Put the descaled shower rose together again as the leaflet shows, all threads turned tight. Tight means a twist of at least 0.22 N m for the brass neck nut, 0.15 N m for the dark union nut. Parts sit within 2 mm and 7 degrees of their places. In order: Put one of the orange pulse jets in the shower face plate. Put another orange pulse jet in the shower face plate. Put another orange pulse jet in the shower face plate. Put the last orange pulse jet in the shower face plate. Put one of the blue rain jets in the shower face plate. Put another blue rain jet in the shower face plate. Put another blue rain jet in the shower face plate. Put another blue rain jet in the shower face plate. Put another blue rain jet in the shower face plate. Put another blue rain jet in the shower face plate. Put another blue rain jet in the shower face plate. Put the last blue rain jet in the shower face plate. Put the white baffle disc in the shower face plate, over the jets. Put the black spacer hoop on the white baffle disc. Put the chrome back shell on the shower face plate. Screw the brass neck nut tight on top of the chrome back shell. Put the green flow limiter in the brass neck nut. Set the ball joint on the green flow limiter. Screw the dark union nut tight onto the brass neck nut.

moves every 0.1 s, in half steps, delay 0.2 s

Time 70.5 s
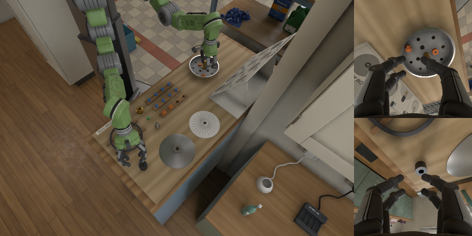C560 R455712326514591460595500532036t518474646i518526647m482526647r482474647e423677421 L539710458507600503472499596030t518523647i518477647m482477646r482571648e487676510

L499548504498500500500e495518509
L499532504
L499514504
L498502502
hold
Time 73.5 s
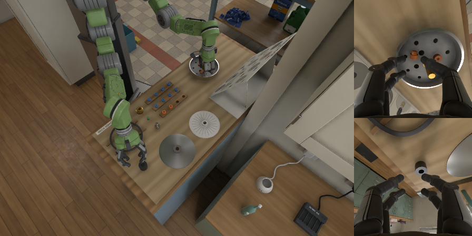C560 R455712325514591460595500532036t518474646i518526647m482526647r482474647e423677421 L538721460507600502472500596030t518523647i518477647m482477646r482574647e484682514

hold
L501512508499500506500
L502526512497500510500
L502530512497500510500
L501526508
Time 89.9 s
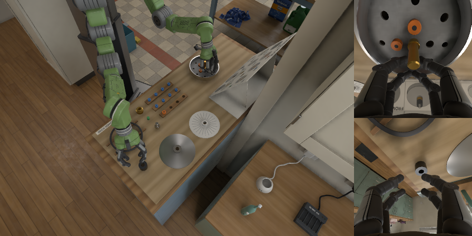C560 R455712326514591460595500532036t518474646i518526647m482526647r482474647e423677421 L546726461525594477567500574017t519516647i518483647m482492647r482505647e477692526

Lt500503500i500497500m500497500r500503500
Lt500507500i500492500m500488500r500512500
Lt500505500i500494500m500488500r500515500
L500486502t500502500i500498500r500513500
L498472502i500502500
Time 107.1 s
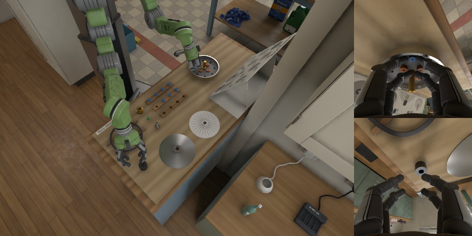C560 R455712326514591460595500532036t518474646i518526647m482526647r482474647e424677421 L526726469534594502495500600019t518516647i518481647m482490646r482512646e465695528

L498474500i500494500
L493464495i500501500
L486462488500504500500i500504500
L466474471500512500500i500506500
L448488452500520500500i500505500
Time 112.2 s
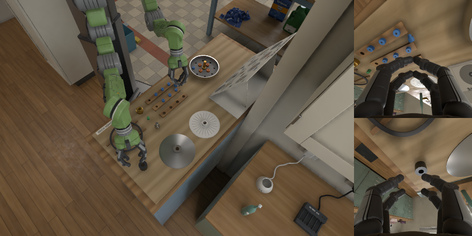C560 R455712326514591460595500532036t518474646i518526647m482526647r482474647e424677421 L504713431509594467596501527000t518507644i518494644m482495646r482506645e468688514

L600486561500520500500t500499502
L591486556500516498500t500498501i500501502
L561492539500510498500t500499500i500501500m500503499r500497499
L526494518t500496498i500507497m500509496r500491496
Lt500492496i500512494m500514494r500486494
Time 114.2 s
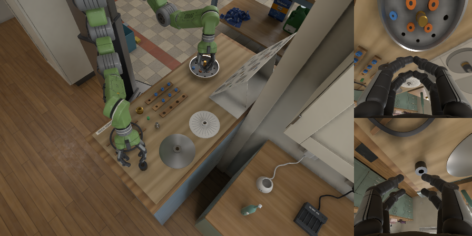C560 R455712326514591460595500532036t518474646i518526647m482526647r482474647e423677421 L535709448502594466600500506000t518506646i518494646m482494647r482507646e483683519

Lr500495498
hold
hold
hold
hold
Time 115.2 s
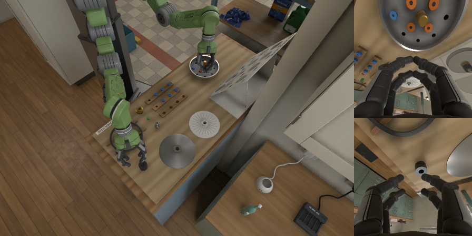C560 R455712326514591460595500532036t518474646i518526647m482526647r482474647e423677421 L535709448502594466600500506000t518506646i518493646m482494647r482507646e483683519

L477492491500496500500t500504499i500497499m500496499r500504499
L470496484502482500500t500512500i500488500m500486500r500513500
L464500481502464500500t500515500i500485501m500482501r500517501
L459504476504444501500i500488501m500486501r500513501
L455504473506428503500t500505500m500494500
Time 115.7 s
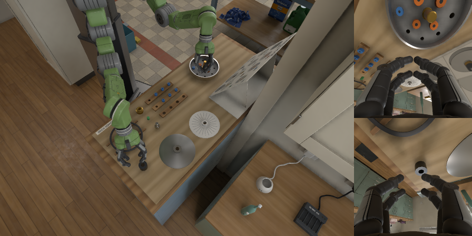C560 R455712326514591460595500532036t518474646i518526647m482526647r482474647e423677421 L531709446503594467599500511005t518511646i518490646m482490646r482511645e481683518

L457506476506420503500m500499500r500501500
L459506478506418503500
L458506480505418505500t500499500m500501500r500499500
L458504480505418507500
L456504480503418507500r500499500
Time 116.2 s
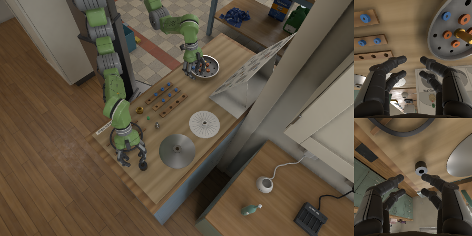C560 R455712326514591460595500532036t518474646i518526647m482526647r482474647e423677421 L521710439520596479573500568028t518522646i518478647m482477647r482523647e473685512

L454504481501420506500i500501500
L454504481501430506500m500501500r500499500
L458504484499444506500
L466508487499462504500
L475512492500480502500
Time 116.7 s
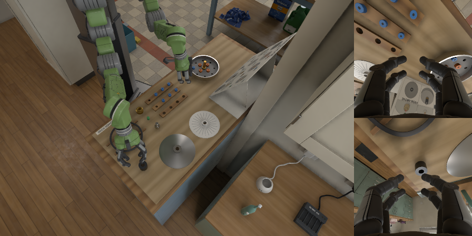C560 R455712326514591460595500532036t518474646i518526647m482526647r482474647e424677421 L509712434523597498510500599026t518521646i518479647m482478647r482522646e469680502

L486508498
hold
hold
hold
L491496493t500499500i500503499m500503499r500497499
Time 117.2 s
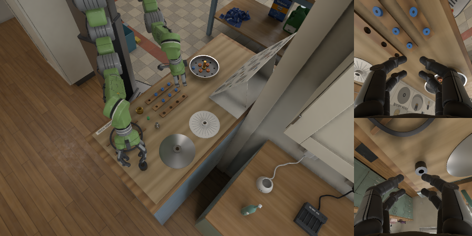C560 R455712326514591460595500532036t518474646i518526647m482526647r482474647e424677421 L504714432521598502492500600026t518521646i518479647m482479647r482521646e467680500

L480498483500504500500t500495499i500508498m500508498r500492498
L468506467501524496500t500499500i500502500m500502500r500498500
L458514456499548492500t500501501i500497501m500498501r500502501
L449516446495568489500
L445518444494578487500
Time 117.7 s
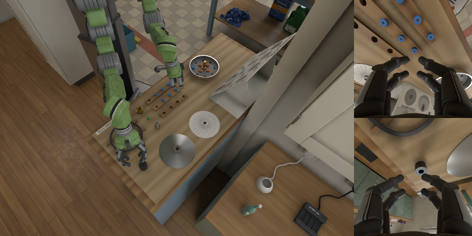C560 R455712326514591460595500532036t518474646i518526647m482526647r482474647e423677421 L499715426523597500504499600019t518519646i518483646m482483646r482517646e466679497

L445518448494576487500i500499500
L450518452493568491500
L461520464495548495500
L471520476496528497500
L486512488496512497500
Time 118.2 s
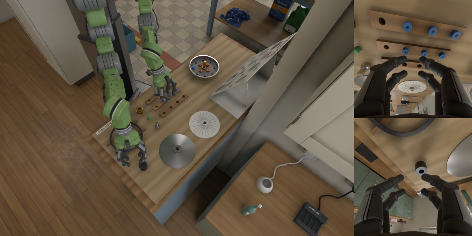C560 R455712326514591460595500532036t518474646i518526647m482526647r482474647e424677421 L486721411526595480562500578025t518520647i518480647m482480647r482520646e459682497

hold
hold
hold
hold
hold
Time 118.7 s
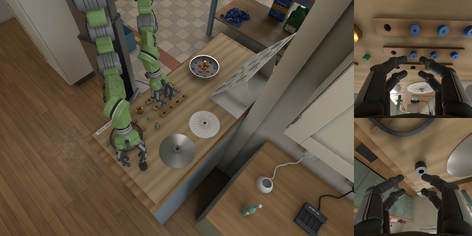C560 R455712326514591460595500532036t518474646i518526647m482526647r482474647e424677421 L484723408525594477568500573025t518520647i518480647m482480647r482520646e457683498

L500510502
L502518502
L502518502
L499510504
hold
hold
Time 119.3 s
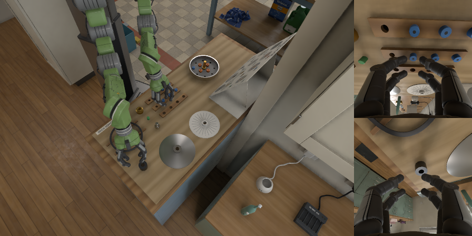C560 R455712326514591460595500532036t518474646i518526647m482526647r482474647e424677421 L484726408525594477568500573025t518520647i518480647m482480647r482520646e457684498

Lt500494500i500505500m500505500r500495500
L497500506
Lt500494500m500505500r500495500
Lt501494500i500505500m500505500r500495500
L498502502t501494500i500505500m500505500r500495500
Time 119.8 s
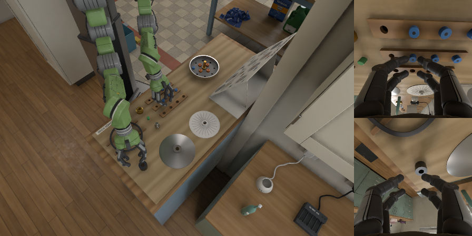C560 R455712326514591460595500532036t518474646i518526647m482526647r482474647e424677421 L484726409525594476568500573016t518515647i518483646m482484647r482516647e457684498

L498502502t500499499i500501500m500505500r500495500
Li500500499m500505500r500495500
Lm500505500r500495500
Lm500505500r500495500
Li500501499m500502499r500499499
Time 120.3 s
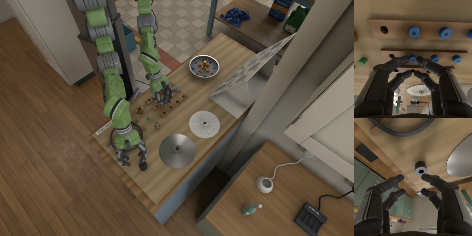C560 R455712326514591460595500532036t518474646i518526647m482526647r482474647e424677421 L484726409525594476568500573014t518514647i518485646m482491647r482509647e457684498

L497498504t500495498i500506498m500505497r500495497
L497496504t501492497i500512496m500510495r500490495
L500492502t501491496i500514495m500512494r500488494
L500490502t500494498i500509497m500507497r500493497
L500486502t500496499i500504499m500503499r500497499
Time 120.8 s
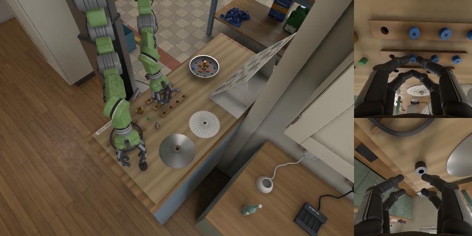C560 R455712326514591460595500532036t518474646i518526647m482526647r482474647e424677421 L483726409525594477568500573011t518513646i518486646m482494646r482506646e457684498

L499484504
L499480504
L501476504i500505498m500504498
L509470509500504500500
L521470519500508500500
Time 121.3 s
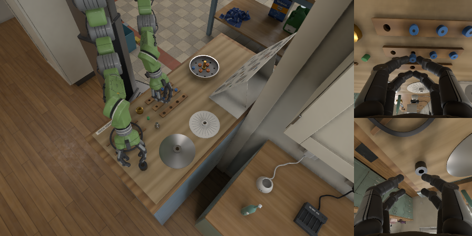C560 R455712326514591460595500532036t518474646i518526647m482526647r482474647e424677421 L484722409525594476568500573012t519513647i518485646m482494646r482507646e457683498

L545476537500514500500
L567482554502522500500
L585484567500534500500
L594484574500542500500i501507498m500505498r500495498
L598484577500546500500t500495498i501509497m500507497r500493497
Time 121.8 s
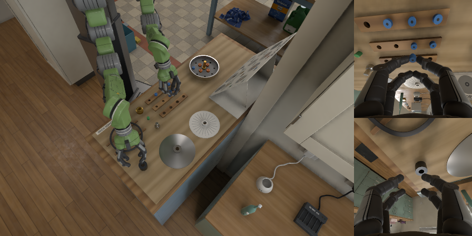C560 R455712325514591460595500532036t518474646i518526647m482526647r482474647e424677421 L495716417522594473578500563012t519513646i518485646m482494646r482507646e462685502

L598484577500548500500t500494497i501510496m500508496r500492496
L598484577502548498500t500493497i501511496m500509496r500491496
L596482576502544498500t500492497i501512496m500510495r500490495
L591484572500538500500t500491497i501512496m500511495r500489495
L581486566500532500500i501512496
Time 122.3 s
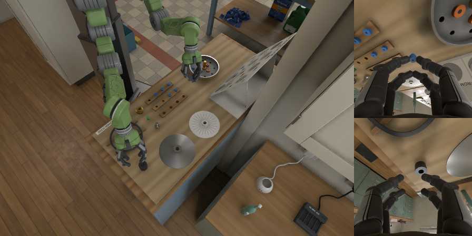C560 R455712326514591460595500532036t518474646i518526647m482526647r482474647e423677421 L521712437509594467597500525011t519513646i518486646m482494646r482506645e474687514

L561490551500522498500i501512495
L541492536500512498500
L521494519t500493497i501511496m500509496r500491496
Lt500496498i501506498m500505498r500495498
Lt500497499i501505499m500503499r500497499
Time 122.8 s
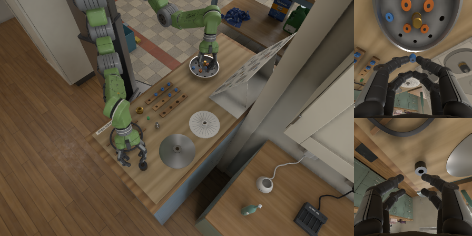C560 R455712326514591460595500532036t518474646i518526647m482526647r482474647e423677421 L538709450501594465600500505011t519513646i518486646m482494645r482506645e485684519

Li501505498
L497504504i501505498
L499522504i502505498
L499544504i502505498
L499558504i502505498
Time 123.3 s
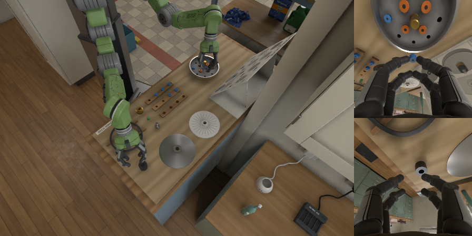C560 R455712326514591460595500532036t518474646i518526647m482526647r482474647e423677421 L538710450502594466600500505012t519514647i518485646m482494646r482506646e485683519

L499560504i502505498
L500550502i502505498
L498536502i502505498
L497518504i502505498
L497506504i502505498
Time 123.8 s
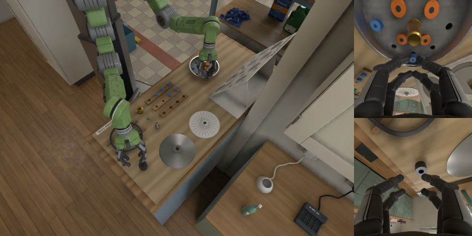C560 R455712326514591460595500532036t518474646i518526647m482526647r482474647e423677421 L538724450502594466600500505012t519513647i518485646m482494646r482506646e483688522

Li502505498
Li502505498
Lt500497499i502504499m500503499r500497499
Lt500499500i501501500m500501500r500499500
L500500502t500501500i500499500m500499500r500501500
Lt500501500i500499500m500499500r500501500
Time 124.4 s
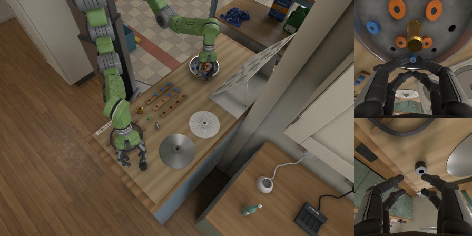C560 R455712326514591460595500532036t518474646i518526647m482526647r482474647e423677421 L538726450502594466600500505012t519514647i518485646m482494646r482507646e482689522

Lt500502500i500498500m500498500r500502500
Lt500503500i500498500m500497500r500503500
Lt500506500i500494500m500492500r500508500
Lt500508500m500489500r500511500
L499496504t500507499i500497500
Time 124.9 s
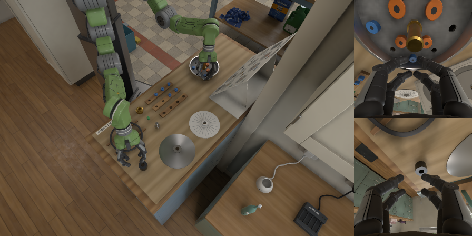C560 R455712326514591460595500532036t518474646i518526647m482526647r482474647e423677421 L538726450502594466600500505017t519516647i518483646m482491646r482509646e482689522

L499486504t500505499i500501500m500494500
L498474502t500499500i500501500
L490464499t500497500
L479460493500498500500r500501500
L454472479500494500500t500498500
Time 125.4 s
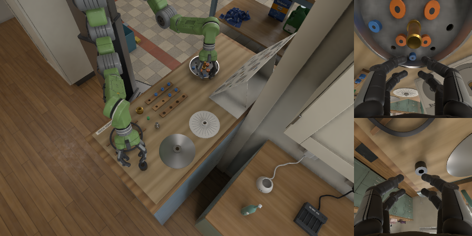C560 R455712326514591460595500532036t518474646i518526647m482526647r482474647e423677421 L538724450502594466600500505029t519524646i518479646m482480646r482519646e483688522

L430486468500490500500
L409496457500486500500
L398498451500482500500
L392498448500480500500
L390500450500478502500
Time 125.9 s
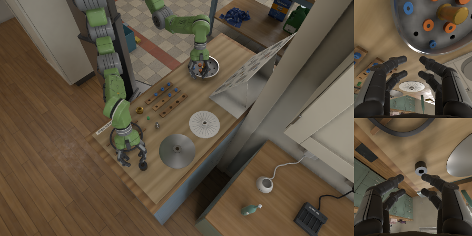C560 R455712326514591460595500532036t518474646i518526647m482526647r482474647e423677421 L524718443505594466599499512025t519521646i518479646m482480646r482520646e476689520

L390500448500476502500
L390500448500476502500
L390498448498478500500
L394498450498480500500
L405502456500484500500
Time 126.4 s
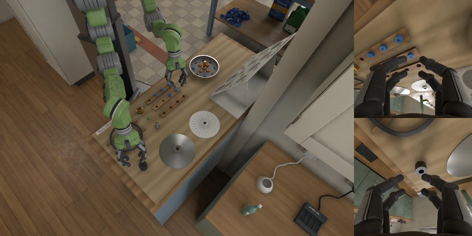C560 R455712326514591460595500532036t518474646i518526647m482526647r482474647e424677421 L496718429511594468595500532025t519521646i518479646m482480646r482520646e464691515

L422508465500488502500
L449518478
L473528492498496502500
L490520499
hold
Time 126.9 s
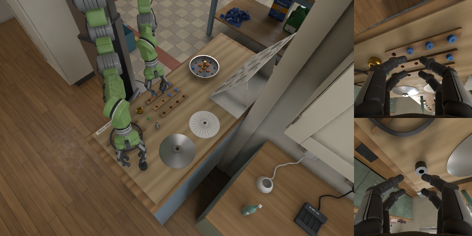C560 R455712325514591460595500532036t518474646i518526647m482526647r482474647e424677421 L474720418515594470590500544025t519520646i518479646m482480646r482520646e455689509

hold
hold
L500508502
L502516502
L502516502
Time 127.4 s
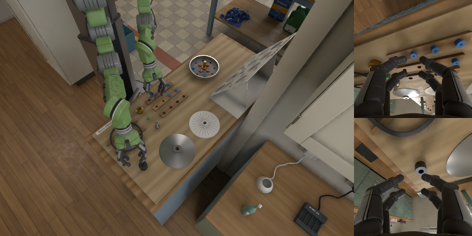C560 R455712326514591460595500532036t518474646i518526647m482526647r482474647e424677421 L472723417515594469589500545025t519521646i518479646m482480646r482520646e455690509

L499510504
L499504504
hold
hold
Lt500496500i500505500m500504500r500496500
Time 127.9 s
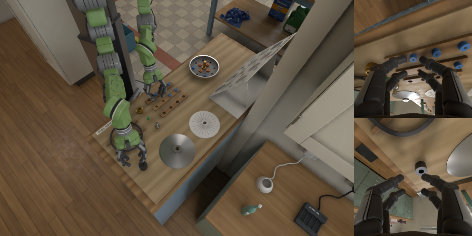C560 R455712326514591460595500532036t518474646i518526647m482526647r482474647e424677421 L473726417515594469589500545025t519520646i518479646m482480646r482520646e455691510

hold
Lt500496500m500504500r500496500
Lt500496500i500505500m500504500r500496500
Lt500496500i500505500m500504500r500496500
Lt500496500m500504500r500496500
Lt500501500i500500499m500504500r500496500
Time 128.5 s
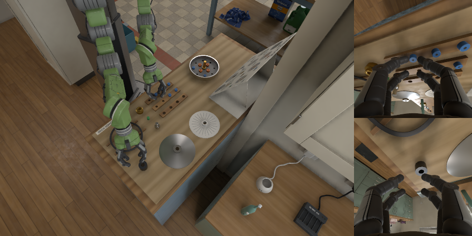C560 R455712326514591460595500532036t518474646i518526647m482526647r482474647e424677421 L473726417515594469589500545016t519516646i518484646m482484646r482516646e455691510

L500500502t500501500i500500499m500504500r500496500
Lm500504500r500496500
Li500499500m500504500r500495500
Lm500504500r500495500
Lm500505500r500495500
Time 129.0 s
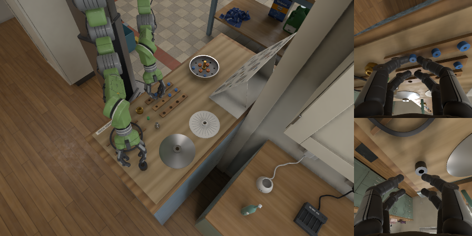C560 R455712326514591460595500532036t518474646i518526647m482526647r482474647e424677421 L473726417515594469589500545014t519514646i518484646m482490646r482510646e455691510

Lt500497499i500504499m500503498r500497498
Lt500494498i500509497m500508496r500492496
Lt500490496i500514495m500513493r500487493
Lt500492497i500511496m500510495r500490495
Lt500496499i500506499m500506498r500494498
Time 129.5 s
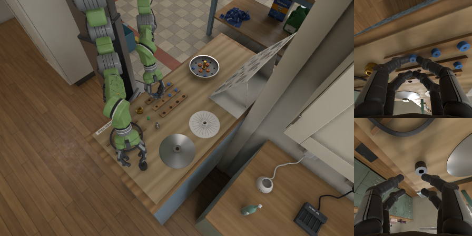C560 R455712326514591460595500532036t518474646i518526647m482526647r482474647e424677421 L473726417515594469589500545012t519513646i518486646m482494646r482506646e455691510

L498500502t500497499i500504498m500504498r500496498
Li500505498
Lt500496499m500505498r500495498
Lt500495498i500507498m500507497r500493497
Lt500494498i500508498m500508497r500492497
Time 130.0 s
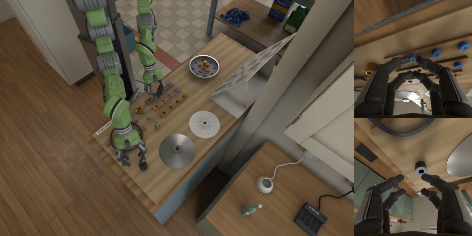C560 R455712326514591460595500532036t518474646i518526647m482526647r482474647e424677421 L473726417515594469589500545012t519513646i518485646m482494646r482506646e455691510

Lt500493498i500510497m500509496r500491496
Lt500492497i500511496m500511495r500490495
Li500512495m500512494r500488494
L500498502t500491496
L500494502m500512495
L500490502t500493497i500510496m500510496r500490496
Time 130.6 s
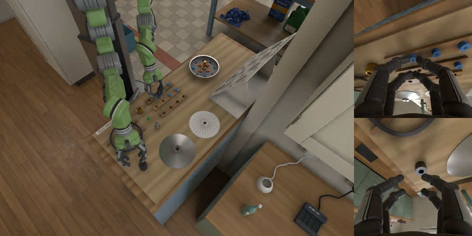C560 R455712326514591460595500532036t518474646i518526647m482526647r482474647e424677421 L473726417515594469589500545011t519513646i518486646m482494646r482505646e455691510

L498488502t500496499i500506498m500506498r500494498
L497486504t500497499i500505498m500504498r500496498
L499482504
L499478504i500505499r500495498
L507474505m500505498
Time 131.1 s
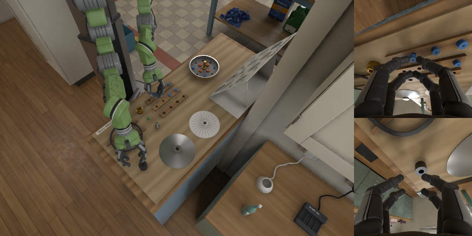C560 R455712326514591460595500532036t518474646i518526647m482526647r482474647e424677421 L473724417515594469589500545012t519513646i518486646m482494646r482506646e455690509

L517470510
L541472524500496500500
L569480538500492500500
L594486550502488500500
L607486556500486500500
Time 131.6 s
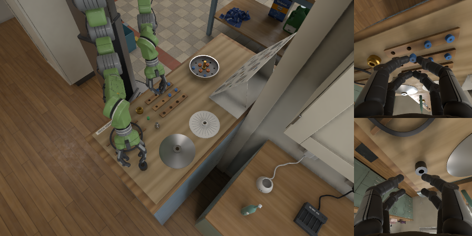C560 R455712325514591460595500532036t518474646i518526647m482526647r482474647e424677421 L477718419516594469589500546012t519513646i518485647m482494646r482506646e456689509

L613488559500482498500i500506498m500506498r500494498
L615486559500482498500t500495498i500508497m500507497r500493497
L615486559502482498500t500494497i500509496m500508496r500492496
L615486559500480498500t500496499i500505498m500505498r500495498
L615484559500480498500t500495499i500506498m500506498r500494498
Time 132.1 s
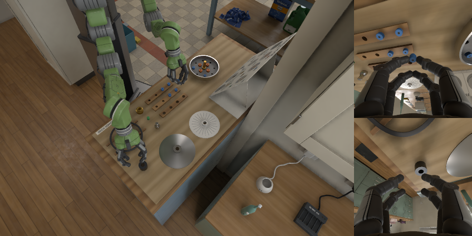C560 R455712326514591460595500532036t518474646i518526647m482526647r482474647e424677421 L505714433519594471582501557012t519513646i518485647m482494646r482506646e466690515

L614484561500482500500t500494498i500508497m500507497r500493497
L611486558500484500500t500493497i500509497m500509496r500491496
L603488553500486498500t500496498i500505498m500505498r500495498
L586488547500490498500
L564490535500494498500t500496498i500507497m500506497r500494497
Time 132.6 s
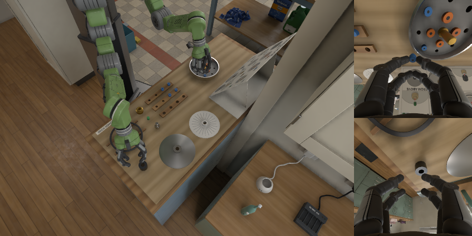C560 R455712326514591460595500532036t518474646i518526647m482526647r482474647e423677421 L536711448523594475572501570011t519513646i518485646m482494646r482506646e478687518

L537494522500496498500i500506498m500505498r500495498
L515496510t500496499
hold
hold
hold
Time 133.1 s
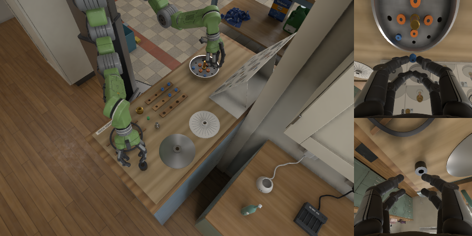C560 R455712326514591460595500532036t518474646i518526647m482526647r482474647e423677421 L551709456525594477568500574012t519513646i518485646m482494646r482506646e485685519

L499522504
L499544506
L499560506
L497560504
L497552504
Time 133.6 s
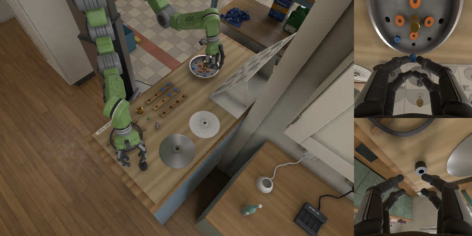C560 R455712326514591460595500532036t518474646i518526647m482526647r482474647e423677421 L551714456526594477568500574012t519513647i518485646m482494646r482506646e484686520

L497536504
L499518504500500500500
hold
hold
hold
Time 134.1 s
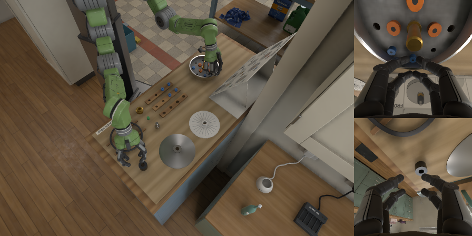C560 R455712326514591460595500532036t518474646i518526647m482526647r482474647e423677421 L551726456525594477568500574012t519513647i518485646m482494646r482506646e481690522

Lt500498499i500503499m500503499r500497499
L498500502t500499500i500501500m500501500r500499500
Lt500501500i500499500m500499500r500501500
Lt500502500i500498500m500498500r500502500
Lt500502500i500498500m500498500r500502500
Lt500503500i500497500m500497500r500503500
